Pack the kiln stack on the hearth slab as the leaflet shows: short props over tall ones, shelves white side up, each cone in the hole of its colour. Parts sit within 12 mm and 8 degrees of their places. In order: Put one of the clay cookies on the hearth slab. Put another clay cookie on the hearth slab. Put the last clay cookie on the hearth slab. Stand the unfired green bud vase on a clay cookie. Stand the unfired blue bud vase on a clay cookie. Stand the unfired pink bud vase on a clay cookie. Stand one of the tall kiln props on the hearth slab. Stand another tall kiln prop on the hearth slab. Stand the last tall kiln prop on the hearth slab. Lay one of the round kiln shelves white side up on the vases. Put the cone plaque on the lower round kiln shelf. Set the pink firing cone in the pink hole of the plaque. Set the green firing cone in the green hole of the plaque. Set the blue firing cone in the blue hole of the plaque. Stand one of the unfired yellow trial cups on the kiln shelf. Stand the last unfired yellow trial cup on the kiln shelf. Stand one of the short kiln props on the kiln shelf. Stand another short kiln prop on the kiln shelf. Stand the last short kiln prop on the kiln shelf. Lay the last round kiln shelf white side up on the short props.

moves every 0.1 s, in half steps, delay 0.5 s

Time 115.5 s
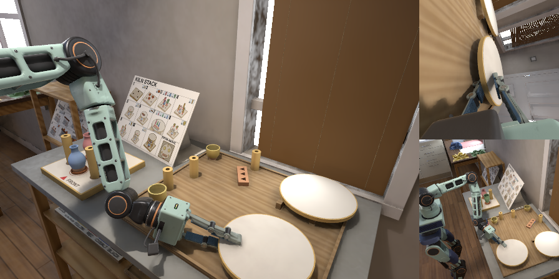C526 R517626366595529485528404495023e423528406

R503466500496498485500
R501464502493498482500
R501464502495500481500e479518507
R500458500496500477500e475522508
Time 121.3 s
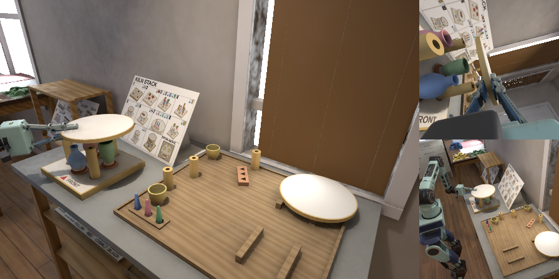C526 R391587440594497534497400500012e344505396

R498508504
R500500500
hold
R502496499503500495500
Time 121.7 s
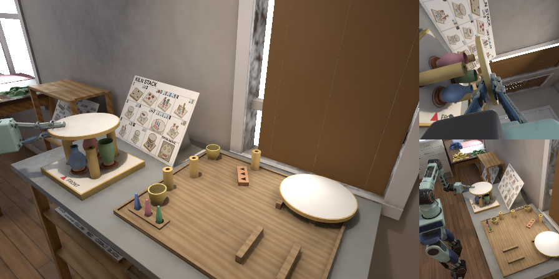C526 R377590448593497537497400500012e338512395

hold
hold
R503500500505506496500
R504506502506510498500
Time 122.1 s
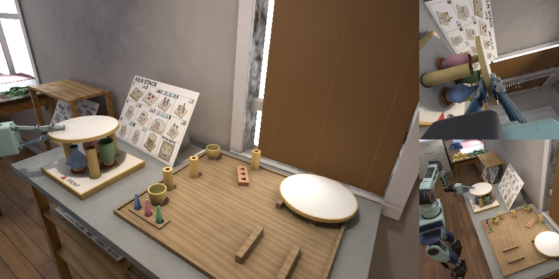C526 R376593448593498538497400500012e337515395

R504514502505508496500
R503518500503504495500
R502518499
R502514499
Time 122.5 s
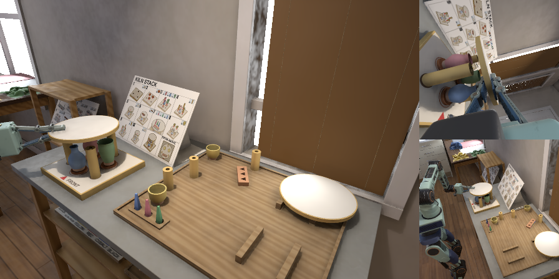C526 R377593449593497537497400499012e337515395

R502510499
R500506500502500496500
hold
hold
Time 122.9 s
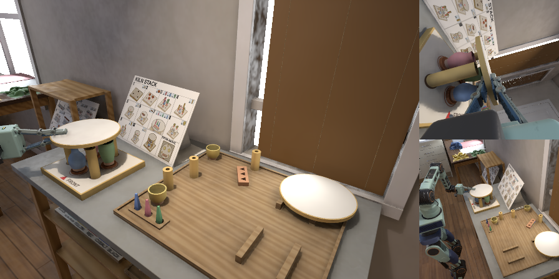C526 R377597449595497531498400498012e338521396

R502496499
hold
hold
hold
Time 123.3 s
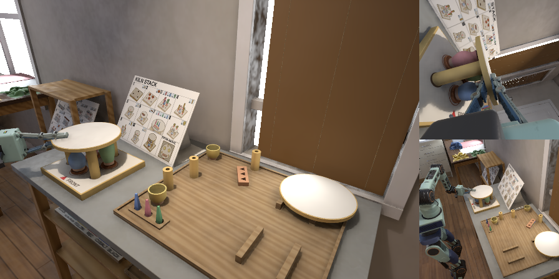C526 R377600449595498531498400498012e338524396

R502498499
hold
hold
R500496500
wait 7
R500500500500500500535
R502500499
hold
R500504497
hold
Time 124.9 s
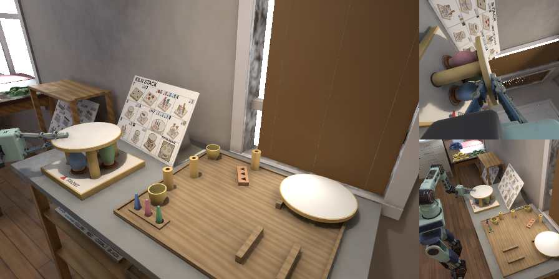C526 R377600449595498531498400498012e338524396

hold
hold
hold
R496500498
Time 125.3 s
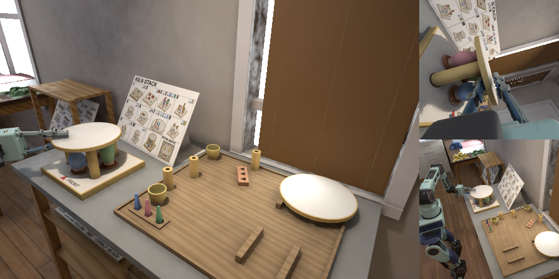C526 R378599449595498531499400498033e338523397

R482500494
R464500488e473506480
R446500482e459512469
R437496480e454512463
R448478484e458492462
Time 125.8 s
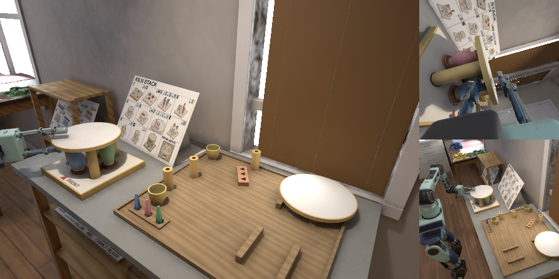C526 R377600449595498531498400498047e338524396

R464458488e477468475
R482434494503502503500
R500422497505504503500
R520428499507506505500
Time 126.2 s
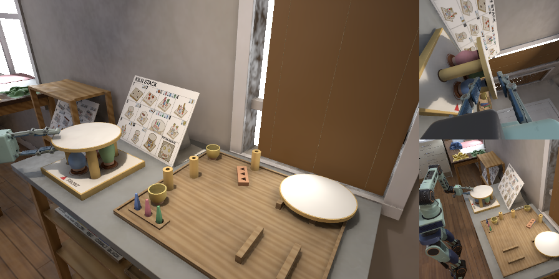C526 R370600446595498531498400498047e333525393

R538444499509508505500
R562462503511510507500
R582478502513512510500
R599492501517514512500
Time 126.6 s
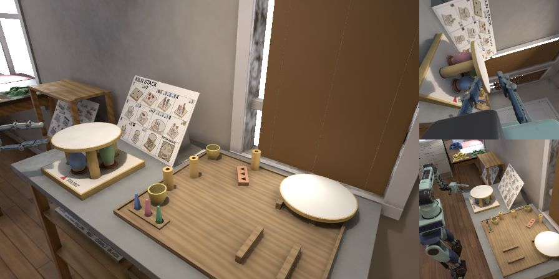C526 R362591444595499531499400498047e327518387

R605502501519514513500
R607508500520516515500
R607512500521518516500
R608516502522518518500
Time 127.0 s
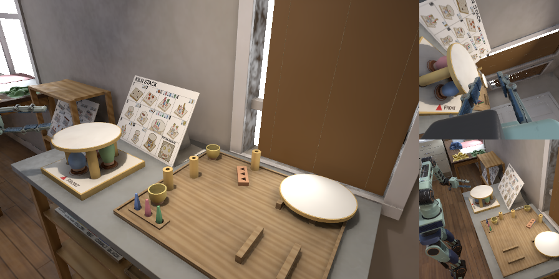C526 R370578444597501526504400491047e332504387

R608516502524518519500
R607514500525518521500
R604514500525518521500e567472518
R605516501525518521500e571474517
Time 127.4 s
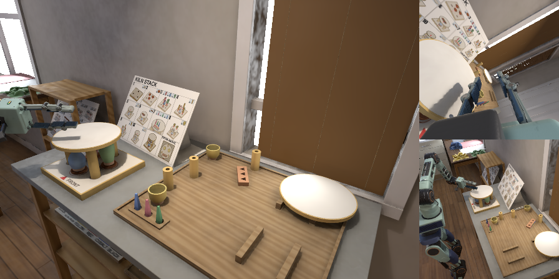C526 R392578444598508516512404476047e342497392

R605516501525518521500
R604514500527520520500
R604514500528520521500
R605516501526520522500
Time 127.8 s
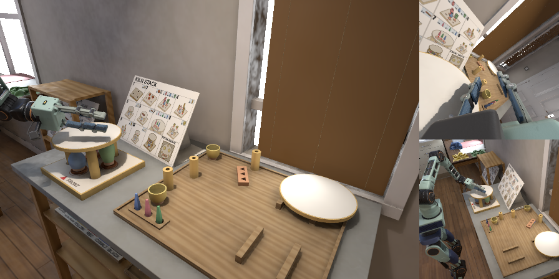C526 R416581444598520505520412457047e354492397

R605516501525520521500
R603514503527518520500
R602514501528518521500
R604516500527518520500
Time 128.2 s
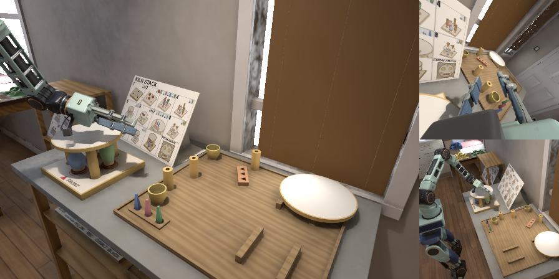C526 R440585444594534495524426437047e369488400

R606516503527518520500
R603516503525518521500
R605516501525518521500
R605516501524516516500
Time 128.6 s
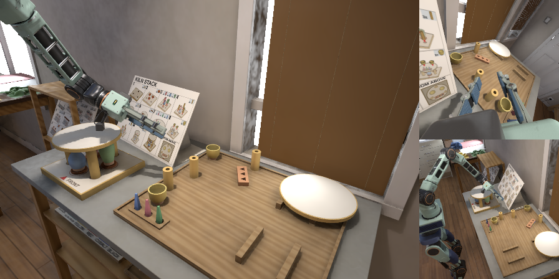C526 R464588445586550490523445420047e386485401

R603518503523516515500
R601524502521514516500e597526476
R598530502521512516500
R589538501519512513500
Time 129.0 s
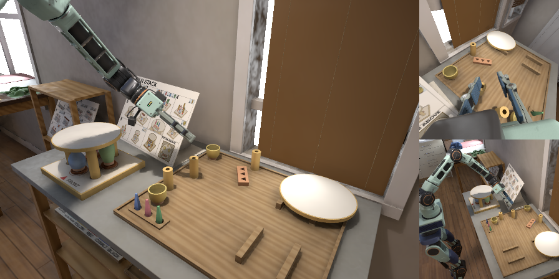C526 R487592445575565489516465408047e404484399

R575548503516510510500
R559560503513508510500
R543564501512506508500
R524562501509504505500
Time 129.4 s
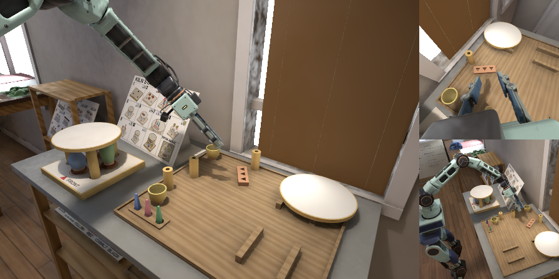C526 R510596445565576491507483402047e425489395

R508550504507502502500
R501530502504502502500
R500512500
R500502500
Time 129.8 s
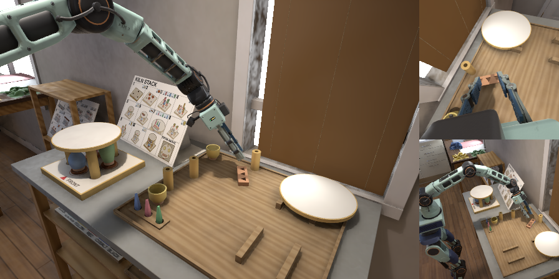C526 R528606446557582495499495400047e441502391

hold
hold
hold
hold
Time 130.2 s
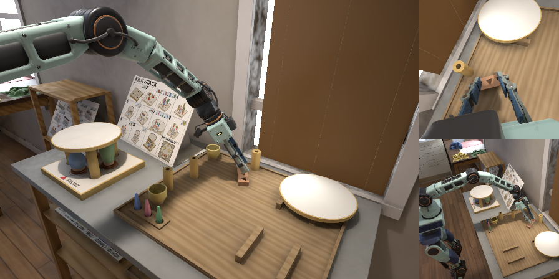C526 R532616446554584498496500400047e446511391

R498502501
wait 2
R500500500500500500540
R501506502500500500540
R503512503500500500540
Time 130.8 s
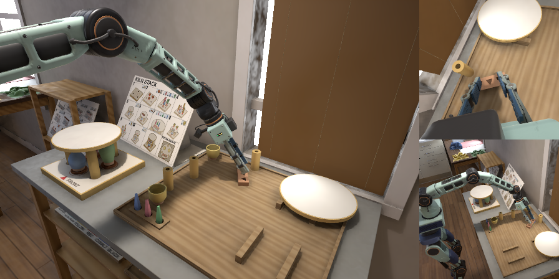C526 R532617446554584498496500400047e446511391

R503514503500500500540
R503514503500500500540
R503524503500500500535
R503532503
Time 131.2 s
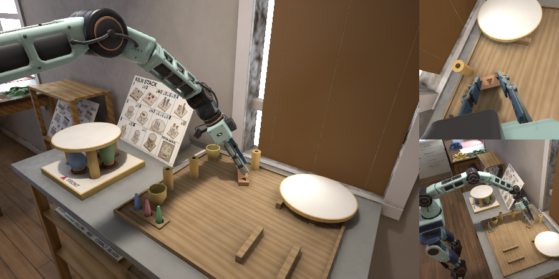C526 R532617446554584498496500400052e446511391

R501532502
R500526500
R498516501
R498508501
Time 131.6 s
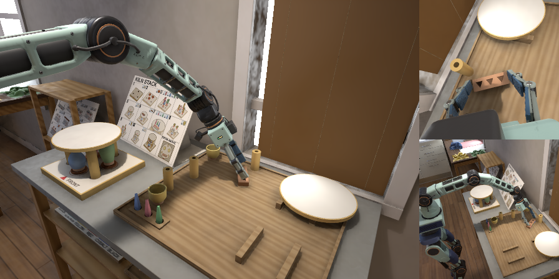C526 R532620447554584498496500400105e446514392

hold
hold
hold
R500500500500500500474
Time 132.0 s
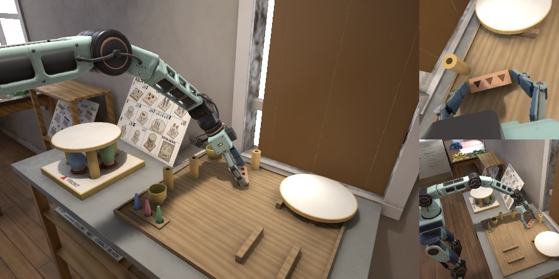C526 R532627447554584497496500400118e447520392

hold
hold
hold
hold
hold
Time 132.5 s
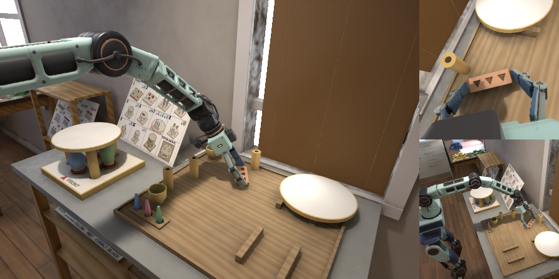C526 R532627447554584498496500400118e447521392

R502498499
R499484498
R496466501499498498500
R484444503500488500500
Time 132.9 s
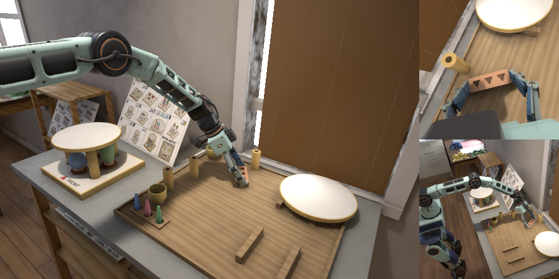C526 R532627447554584498496500400104e446521392

R469432500500474500500e488398482
R450430500500460500500
R432438499498450501500
R423452501498446501500
R420464501498442501500
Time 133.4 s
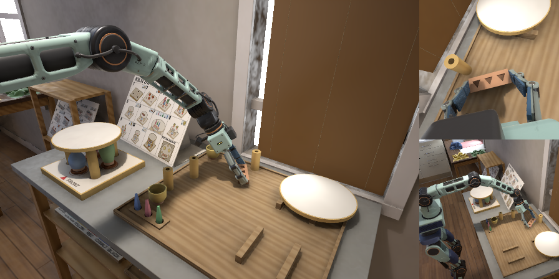C526 R532624447554584498497500400104e446517392

R422474500498440501500
R422480500500440503500
R422486500500438503500
R428488500500438503500
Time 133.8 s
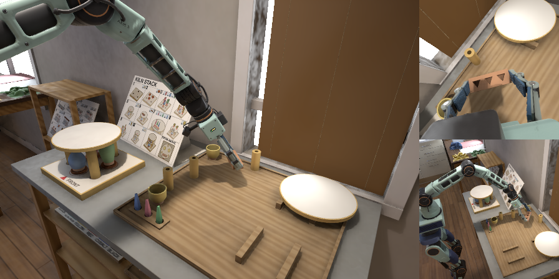C526 R521609447553583514525500403104e441493388

R436492501500446503500
R443492500501450502500
R443494500501450502500e607530378
R444490502501448502500e613556367
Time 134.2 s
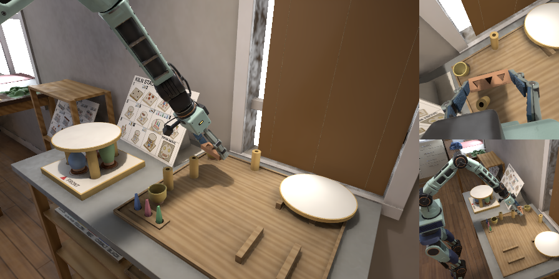C526 R503603447542584536565500424104e436478380

R446486501503446503500e603576376
R440486500503442503500e590594386
R439486501503440503500
R439486501503440503500
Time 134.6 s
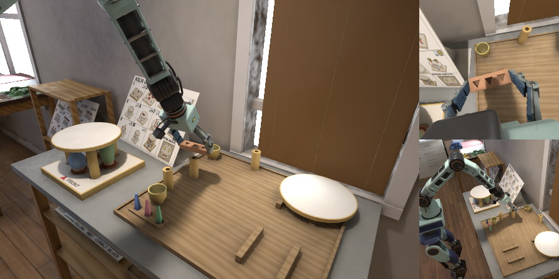C526 R488600447523584549591499458104e447473364

R438486500503438503500
R435488500500438503500
R436488498500438503500
R436488498501438502500e512562518
